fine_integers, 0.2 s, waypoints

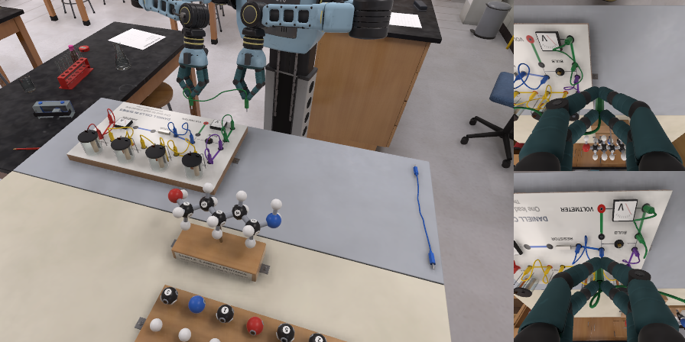R 450 -106 1039, 30 6 -95, -20 98 0, 0, tips 19 -3 132, 19 7 133, -19 9 131, -19 -8 131. L 403 74 1060, 30 7 -95, -21 98 0, 0, tips 19 5 130, 19 -6 131, -19 -8 131, -19 9 131. Base. Camera 1154 511 1585, -63 -34 -70, -49 87 2
45037,-10553,103871,-2918,28194,431,0,1857,-331,13176,1857,689,13264,-1857,887,13130,-1857,-779,13127,40270,7370,105981,-2918,28150,491,0,1857,458,13032,1857,-596,13071,-1857,-796,13138,-1857,867,13114,0,0,0

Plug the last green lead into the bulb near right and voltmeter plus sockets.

44891,-10346,97806,-2910,28191,458,0,1857,1065,12460,1857,-1661,11989,-1857,-1187,12028,-1857,1332,12044,40563,6204,104727,-2908,28148,467,18,1857,-657,12459,1857,1145,12128,-1857,1287,12043,-1857,-1159,12029,-1,4,-1
